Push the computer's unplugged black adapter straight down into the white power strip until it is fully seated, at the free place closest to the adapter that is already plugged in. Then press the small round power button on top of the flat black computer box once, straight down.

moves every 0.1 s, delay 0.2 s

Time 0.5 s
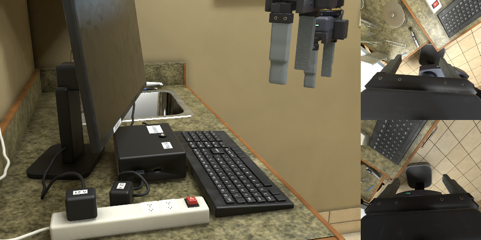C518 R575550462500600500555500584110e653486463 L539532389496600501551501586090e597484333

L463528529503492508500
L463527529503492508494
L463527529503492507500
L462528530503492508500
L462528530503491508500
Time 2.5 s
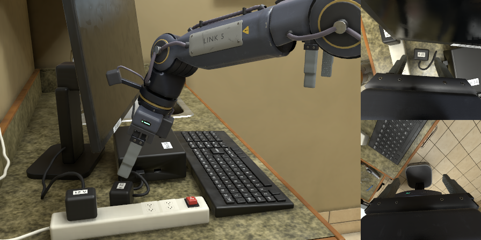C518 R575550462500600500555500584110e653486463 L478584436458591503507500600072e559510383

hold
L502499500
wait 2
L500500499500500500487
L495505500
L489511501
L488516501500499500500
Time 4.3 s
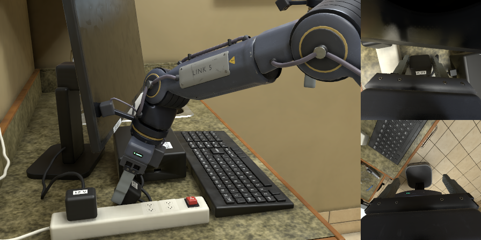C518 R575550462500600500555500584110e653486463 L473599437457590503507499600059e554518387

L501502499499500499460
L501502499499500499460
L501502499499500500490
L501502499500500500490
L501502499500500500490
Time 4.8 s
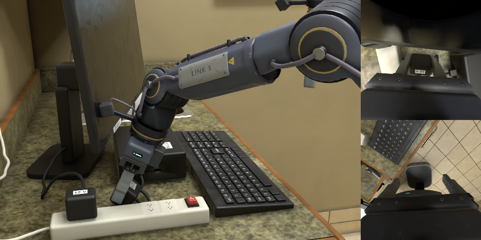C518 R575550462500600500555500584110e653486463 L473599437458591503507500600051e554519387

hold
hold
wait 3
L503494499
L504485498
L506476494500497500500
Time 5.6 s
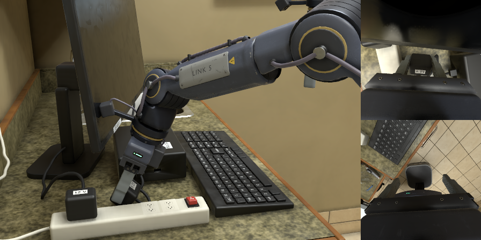C518 R575550462500600500555500584110e653486463 L473599437457590503507500600051e554519387

L508473489500494500500
L508474481500491500500
L506478474500489500500
L504487468499488499500
L502495468499489499500
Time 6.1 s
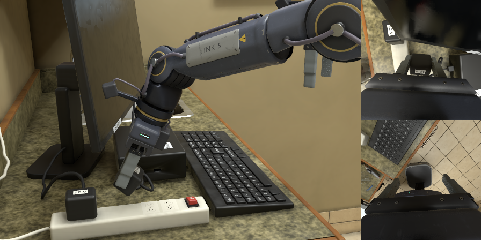C518 R575550462500600500555500584110e653486463 L476588431457590499497499600051e558512384

L501500471499491500500
L501501478500493500500
L501500486
hold
L502499498499500500500
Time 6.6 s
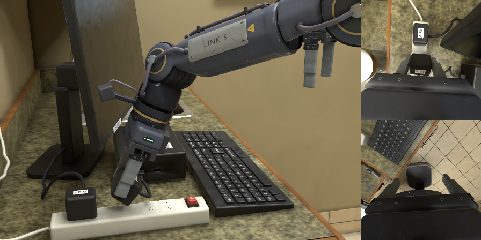C518 R575550462500600500555500584110e653486463 L476587418458591492480499598051e561507379

hold
hold
L502501500500501497500
L503503500501501494500
L504504500501501493500
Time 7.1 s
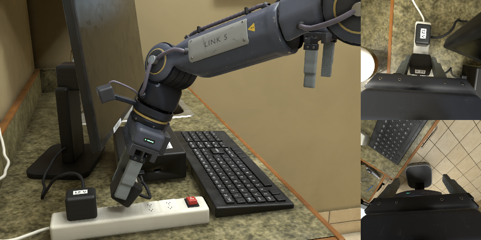C518 R575550462500600500555500584110e653486463 L476587417458591491479500598051e561506379

L504504500501501493500
L504504500501501493500
L504504500501500493500
L503505500501500495500
L503506500
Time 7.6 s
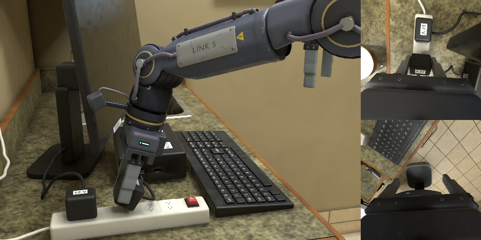C518 R575550462500600500555500584110e653486463 L478589417470595494480500598051e557510378

hold
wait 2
L501500500500501500508
hold
L499502499
L496504498
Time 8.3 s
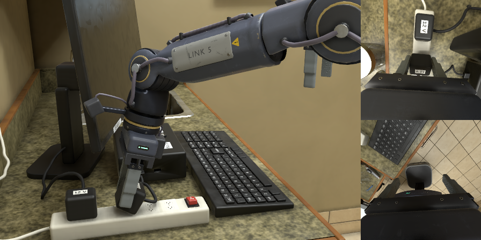C518 R575550462500600500555500584110e653486463 L478591417473596494479500598051e556511378

L495505498
L495507497
L496506497
L496507497500500500508
L496506497
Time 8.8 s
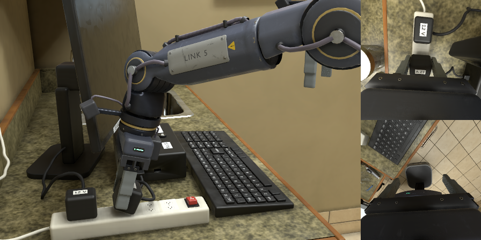C518 R575550462500600500555500584110e653486463 L476592417473596494480500598052e554513378

L497506497
L498505498
L500503498
hold
hold
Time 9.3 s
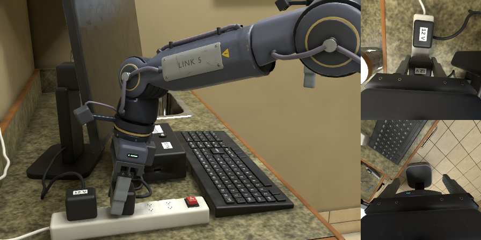C518 R575550462500600500555500584110e653486463 L474594417473596495479500598052e553515379

hold
hold
L500503498
hold
L500504498
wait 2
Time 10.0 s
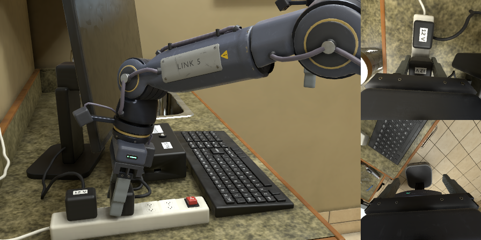C518 R575550462500600500555500584110e653486463 L474595417473596494479500598052e553516379

hold
L501502499
hold
L500501499500501500490
hold
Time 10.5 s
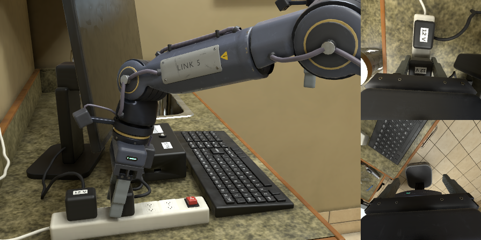C518 R575550462500600500555500584110e653486463 L474595416473596494479500598052e553516379

L501502499
R501500499 L501503499
L501504499
L501505499
L501506499
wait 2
L501504499
L501501499
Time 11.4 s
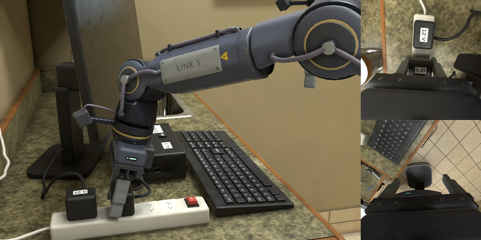C518 R575550462500600500555500584110e653486463 L474595416473596494479500598051e552516379

L501498499
L501495499
hold
hold
L502495500
hold
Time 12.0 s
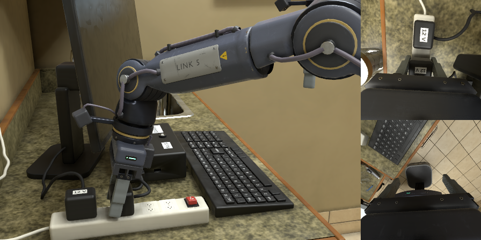C518 R575550462500600500555500584110e653486463 L474595416473596494480500598051e553516379

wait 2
L501499499
L501501499500500501510
L502500499500500500509
L502499500
hold
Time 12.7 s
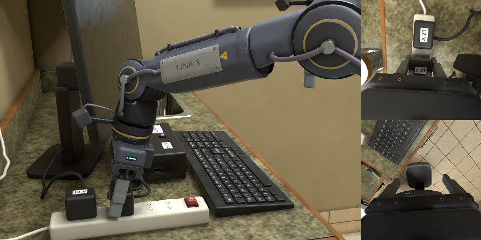C518 R575550462500600500555500584110e654486463 L473595416473596494480500598051e553516379

hold
hold
L502498500
L504489500
L507477501
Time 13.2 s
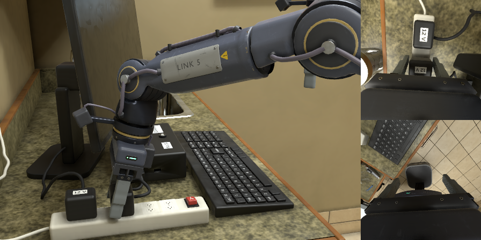C518 R575550462500600500555500584110e653486463 L474595416473596494480500598060e553516379

L510469504500501501500
L511467509500504502500e509487496
L512471520501509503500
L512474532502514505500
L512475538502517506500
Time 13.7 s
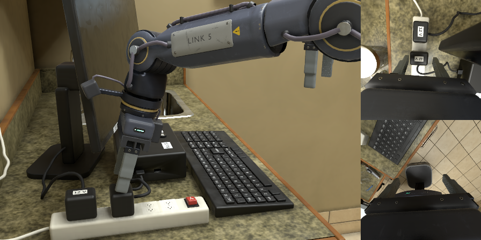C518 R575550462500600500555500584110e653486463 L477584418472596495482500598060e556510377

L513474540502519506500
L513475539502518506500
L514475540502518506497
L514477541502519506500
L513481541502518506460
